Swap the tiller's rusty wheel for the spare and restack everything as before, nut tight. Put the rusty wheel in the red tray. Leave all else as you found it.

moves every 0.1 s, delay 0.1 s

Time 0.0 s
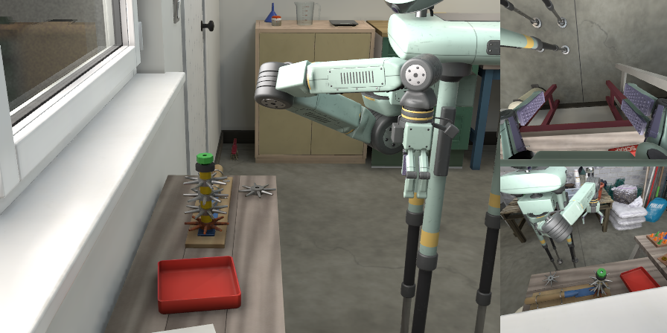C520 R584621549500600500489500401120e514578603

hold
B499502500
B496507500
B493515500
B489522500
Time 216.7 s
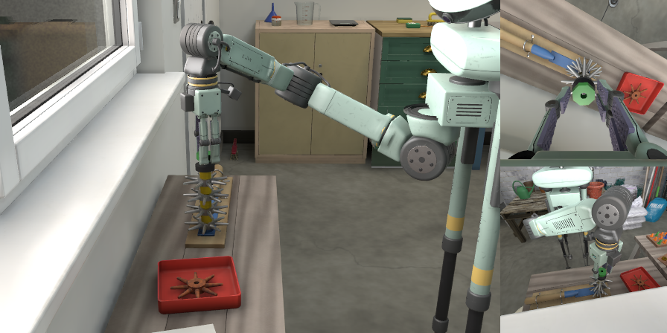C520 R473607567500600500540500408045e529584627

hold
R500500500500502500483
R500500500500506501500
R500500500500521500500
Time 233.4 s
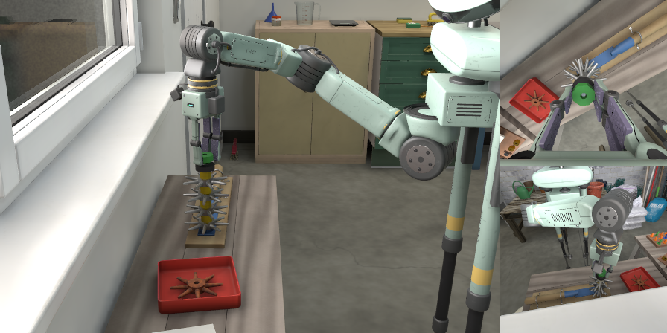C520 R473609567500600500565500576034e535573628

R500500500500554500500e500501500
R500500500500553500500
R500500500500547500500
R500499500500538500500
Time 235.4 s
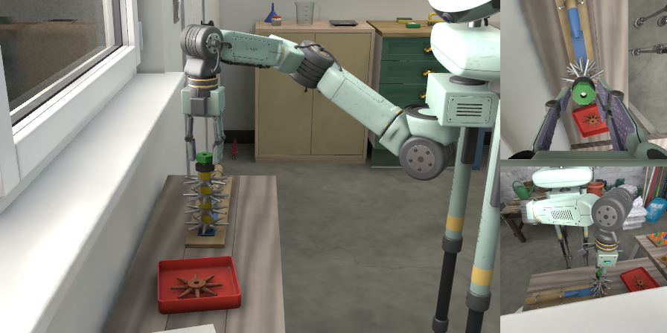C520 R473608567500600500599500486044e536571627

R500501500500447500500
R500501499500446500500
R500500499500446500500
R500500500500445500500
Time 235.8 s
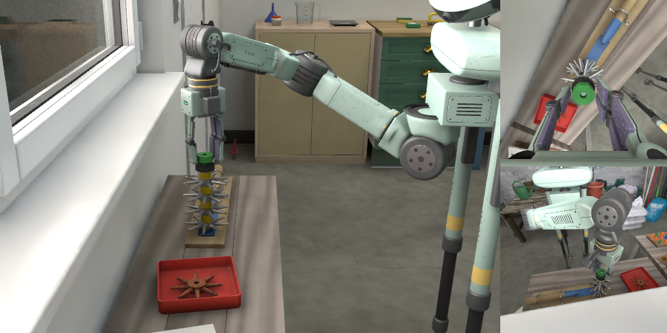C520 R473608567500600500579500561044e533577628

R500500501500446500500
R500500500500446500500
R500500500500446500500
R500500500500446501500e498504500
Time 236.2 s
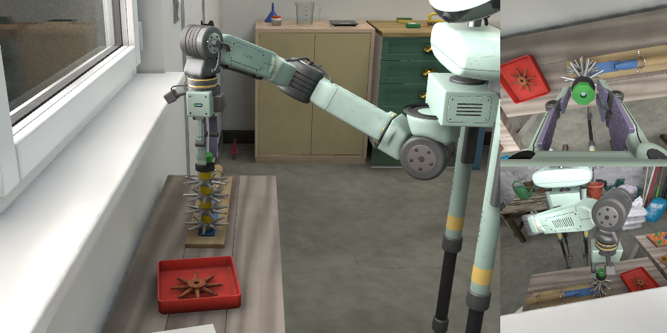C520 R473608567500600500508500600044e531581628

R500501500500445500500e500500500
R500500500500445500500
R500500499500445500500e501498500
R500500500500445500500
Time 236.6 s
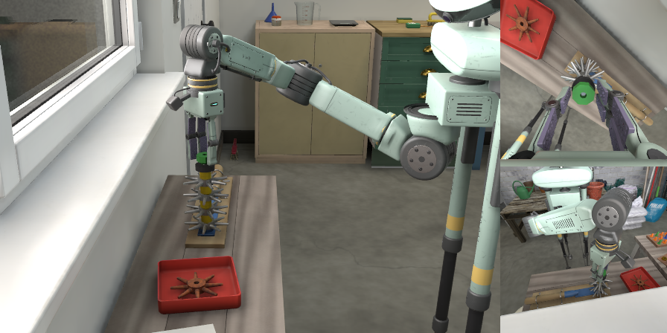C520 R473608567500600500433500574044e530582628

R501499500500446500500
R500500500500445500500e501498500
R499500500500445501500e503494501
R500499501500446501500
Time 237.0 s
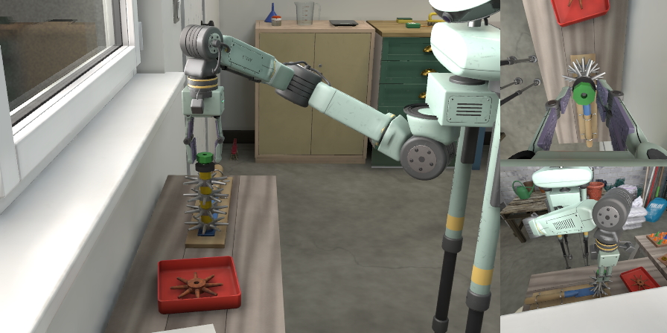C520 R473608567500600500400500500044e530582628

R500501500500446500500e499503500
R500501500500446500500e500498499
R500499500500446500500
R500499500500445500500e499500499
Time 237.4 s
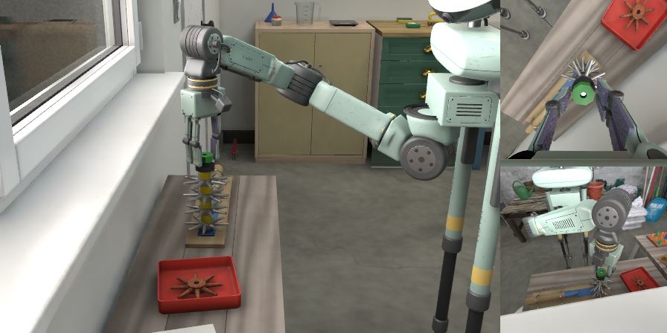C520 R473608567500600500424500435044e530582628

R500501500501445500500e502496500
R500500500501446500500
R500500500500450500500
R500501500500456500500
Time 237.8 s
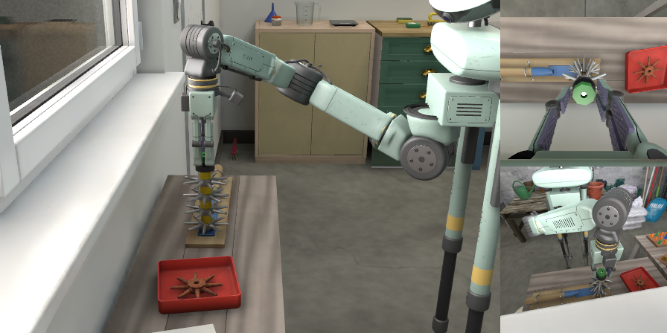C520 R473608567500600500507500400044e530582628

R500500500500469500500
R500500500500487500500
R500500500500497500500
hold
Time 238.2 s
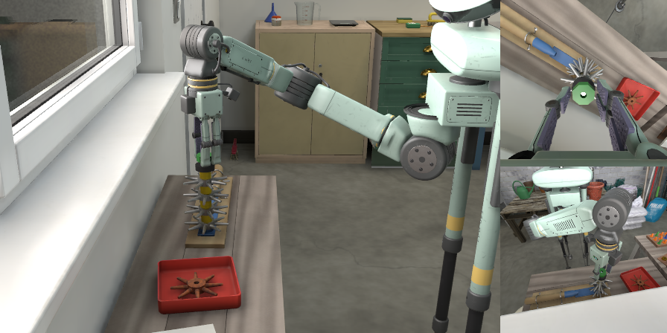C520 R473608567500600500551500414044e529585627

hold
R500500500500500500475
hold
hold
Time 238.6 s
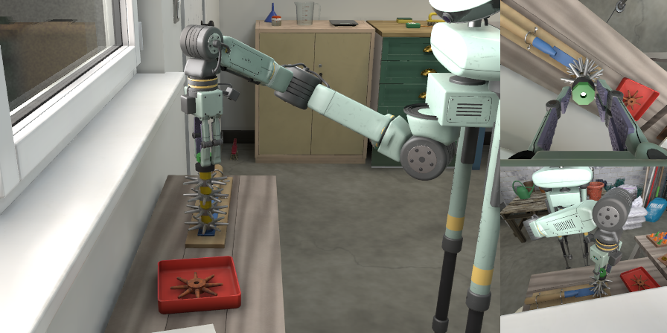C520 R473608567500600500551500414041e529585627

hold
hold
hold
hold
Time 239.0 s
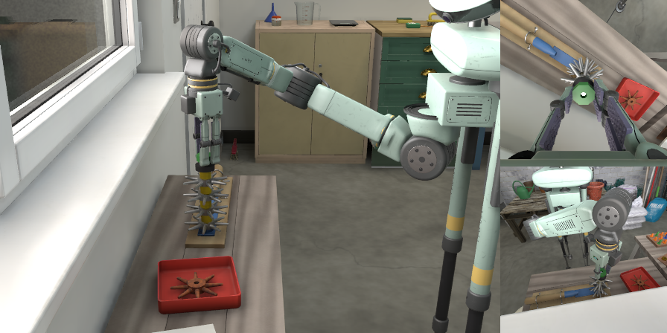C520 R473608567500600500551500414034e529585628

hold
R500500500500511500500
R500500500500530500500
R500500500500545500500
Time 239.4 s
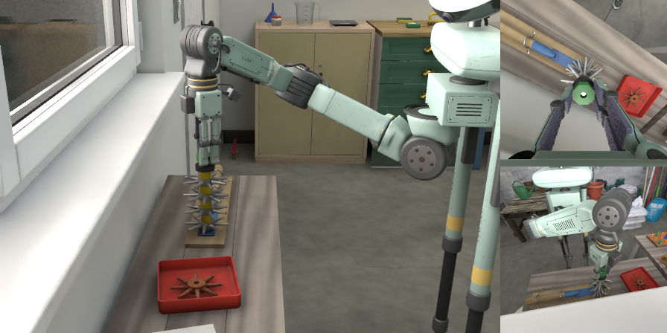C520 R473608567500600500540500408034e529584628

R500500500500552500500
R500500500500552500500
R500500500500554500500
R500500500500554500500
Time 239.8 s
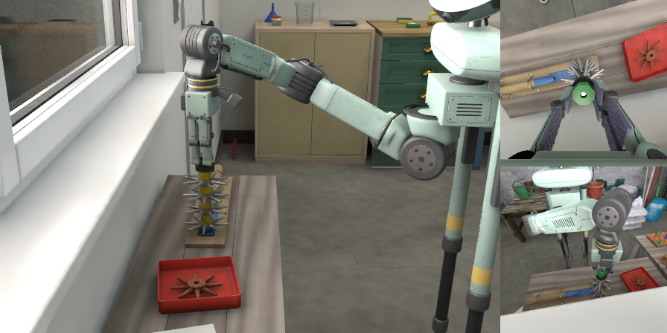C520 R473608567500600500464500407033e531581628

R500500500500553500500
R500500500500554500500e508486500
R500500500500554500500
R500500500500553500500
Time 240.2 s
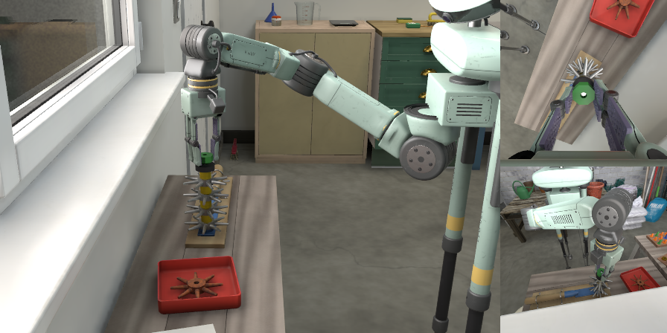C520 R473608567500600500407500462033e533576628

R500500500500554500500e502496500
R500500500500555500500
R500500500500553500500e501499500
R500500500500554500500e499503501
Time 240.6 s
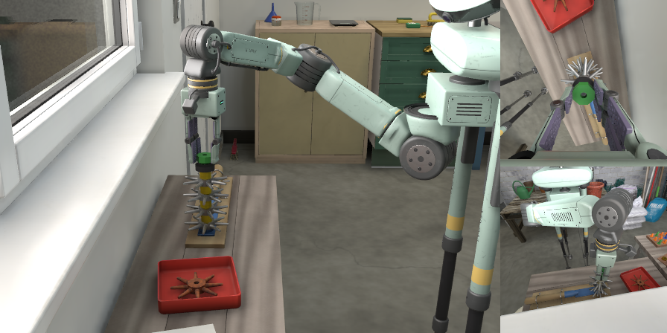C520 R473608567500600500409500542033e535572628

R500500500500554500500
R500500500500554500500e499502500
R500500500500554500500
R500500500500555500500e500502501
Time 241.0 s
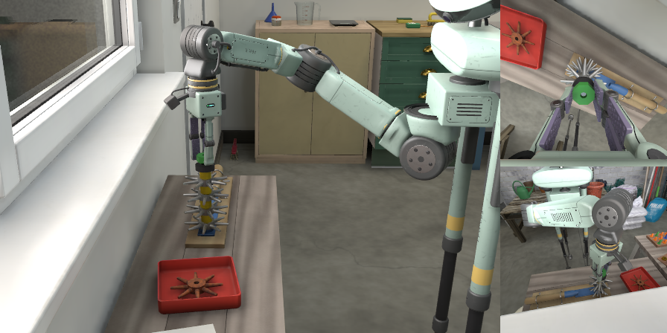C520 R473608567500600500469500595033e535573628

R500500500500553500500e499502501
R500500500500554500500e500500500
R500500500500554500500e500501501
R500500500500554500500
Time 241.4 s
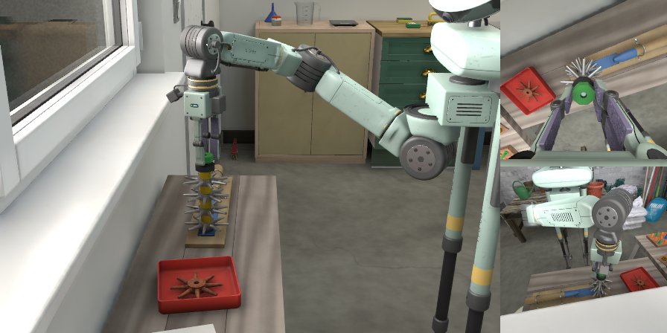C520 R473609567500600500547500588033e535573628

R500500500500555500500e500501501
R500500500500555500500
R500500500500555500500e499502500
R500500500500551500500e499503501
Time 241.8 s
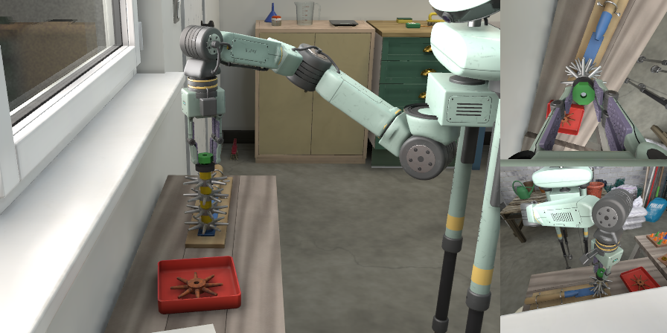C520 R473609567500600500597500525033e535572628

R500500500500546500500
R500500500500532500500
R500500500500515500500
hold
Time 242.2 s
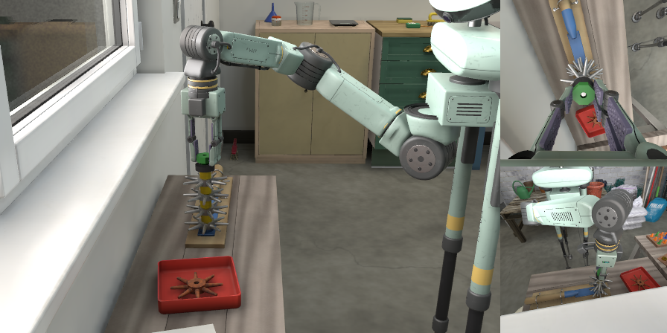C520 R473609567500600500595500469033e536571628

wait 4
R500501500
hold
hold
R500501500500500500511
hold
hold
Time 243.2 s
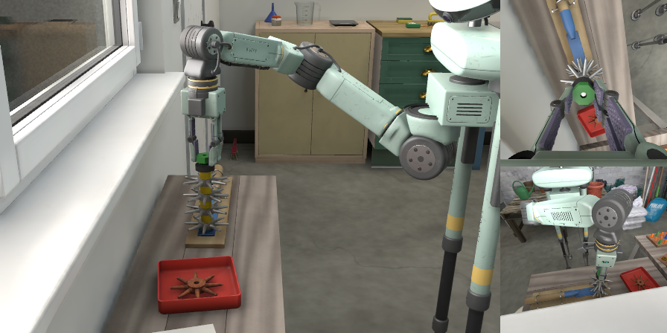C520 R473609567500600500595500468035e536571628

hold
R500499500500490500500
R500500500500472500500
R500500500500457500500
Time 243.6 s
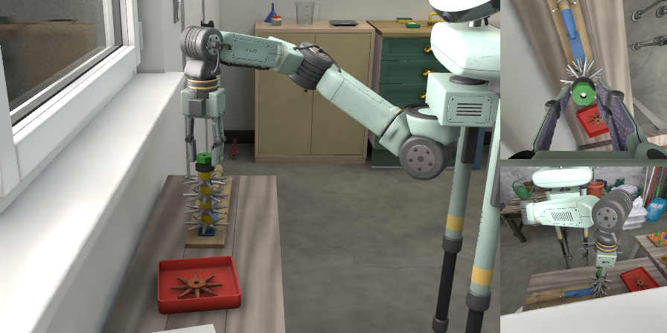C520 R473609567500600500596500473045e536571628

R500500500500450500500
R500500500500446500500
R500501500500446500500
R500500500500445500500e493514500
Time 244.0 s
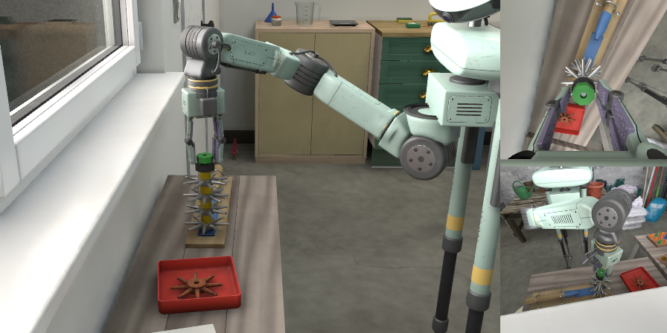C520 R473609567500600500590500543045e533576628

R500500499500446500500
R500500500500445500500
R500500500500445500500
R500500500500446500500e499502500
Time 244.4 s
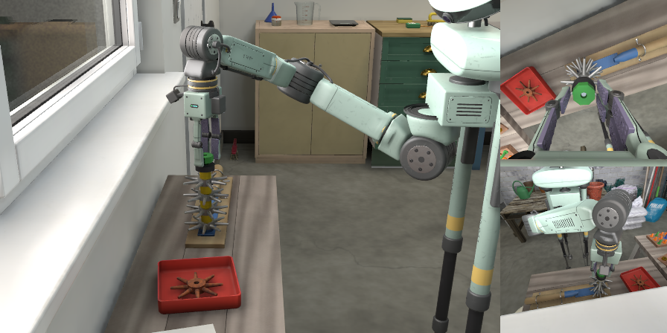C520 R473609567500600500528500596045e531581628

R500501500500446500500
R500500500500445501500
R500500500500446500500e500500500
R500500500500445500500e503494500
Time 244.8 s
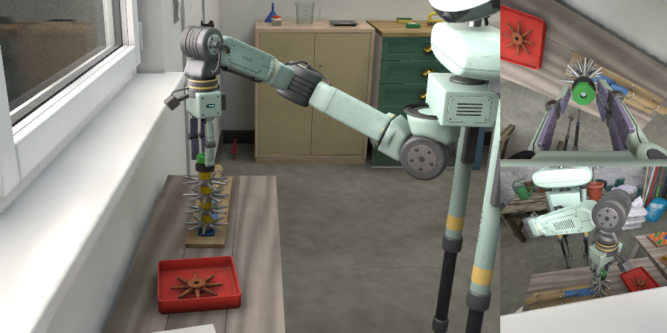C520 R473609567500600500449500586045e530583628

R500500500500445500500
R500500500500445500500e500501500
R500500500500446500500e501497500
R501499500500449500500
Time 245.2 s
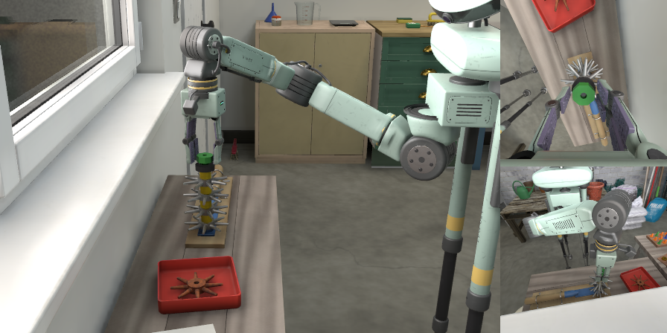C520 R473609567500600500405500531045e530583628

R500500500500457500500
R500501500500470500500
R500500500500486500500
hold
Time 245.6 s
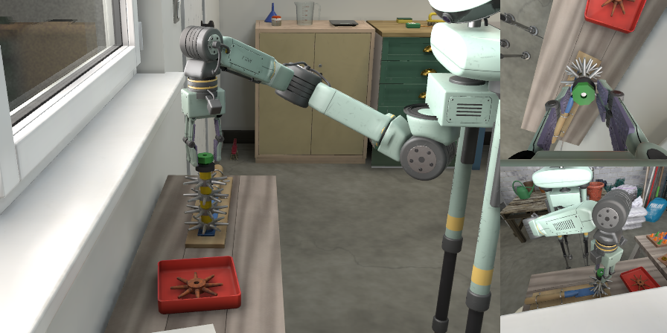C520 R473609567500600500409500459045e529584628

hold
R500500500500501500475
R500500500
hold
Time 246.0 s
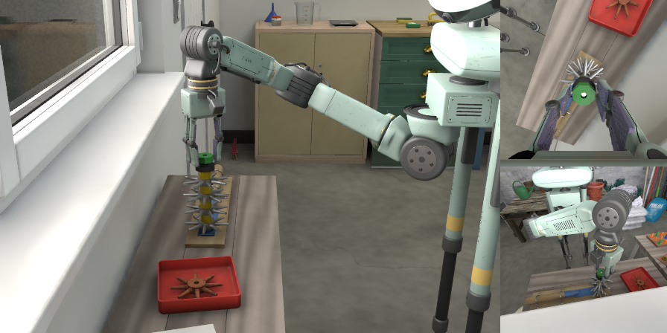C520 R473609567500600500410500456044e529584628

hold
hold
hold
hold
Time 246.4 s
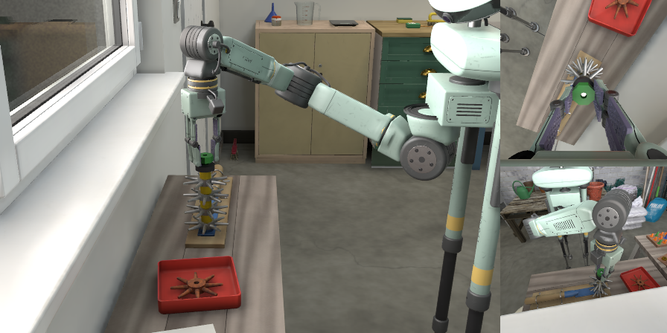C520 R473609567500600500410500456034e529584628

hold
R500500500500503500500
R500500500500520500500
R500500500500538500500
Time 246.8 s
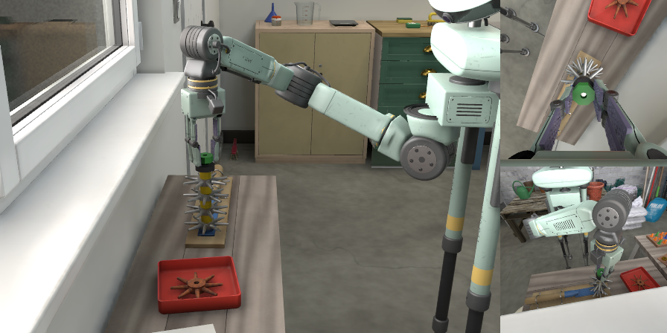C520 R473609567500600500409500457033e529584628

R500500500500549500500
R500500500500553500500
R500500500500553500500
R500500500500554500500
